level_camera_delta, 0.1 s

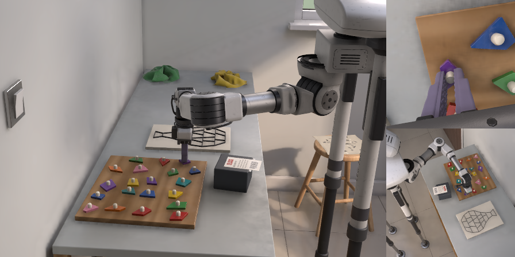R -17 811 1704, 0 100 0, -2 0 -100, 11. Base. Camera 851, 1 38 92, 100 -2 0

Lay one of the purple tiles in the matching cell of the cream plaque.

R500485501500499500495 B500500500
